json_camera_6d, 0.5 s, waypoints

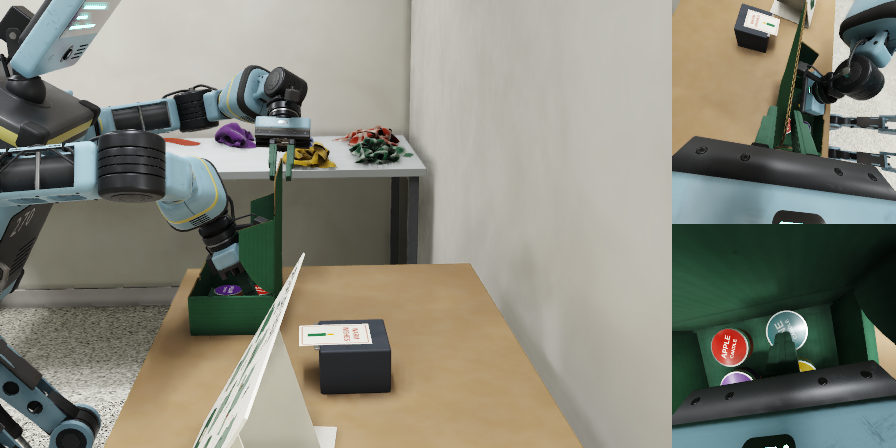R -159 144 1454, 41 87 27, 4 28 -96, 0. L -110 -100 1499, -2 90 -43, -100 -3 -2, 20. Base. Camera 582, -1 -96 -28
{"right": {"position": [-0.159, 0.144, 1.454], "rotation": [0.910, -0.406, -0.084, 0.036, 0.280, -0.959], "gripper": 0.000}, "left": {"position": [-0.110, -0.100, 1.499], "rotation": [0.031, -0.434, -0.900, -0.999, -0.032, -0.019], "gripper": 0.020}, "base": [0.000, 0.000, 0.000]}

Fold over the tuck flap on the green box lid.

{"right": {"position": [-0.157, 0.152, 1.455], "rotation": [0.911, -0.404, -0.084, 0.034, 0.277, -0.960], "gripper": 0.000}, "left": {"position": [-0.109, -0.086, 1.493], "rotation": [0.031, -0.436, -0.900, -0.999, -0.032, -0.020], "gripper": 0.000}, "base": [0.000, 0.000, 0.000]}
